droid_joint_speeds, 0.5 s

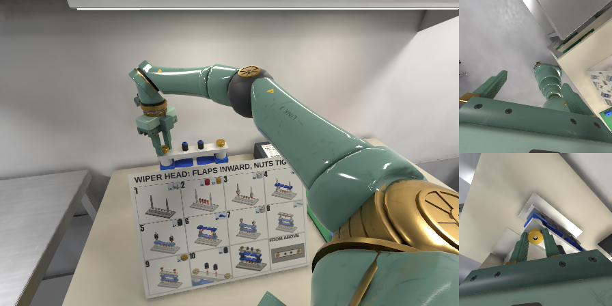R joints 105 32 -109 50 -106 103 -29, 609 -329 208, -1 0 -100, 23 -97 0, 29. L joints 145 52 -119 98 163 -123 84, 425 304 401, 0 0 -100, 0 -100 0, 110. Torso joints 394. Base. Head -49 35. Camera 106 -66 567, 54 -61 -58, -75 -66 0

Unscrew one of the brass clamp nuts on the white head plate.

[0.03, -0.02, -0.10, -0.02, 0.11, -0.04, -2.14, 1.00, 0.00, 0.00, 0.00, 0.00, 0.00, 0.00, 0.00, 0.00, 0.000, 0.000, 0.000, 0.000, 0.00, 0.00]
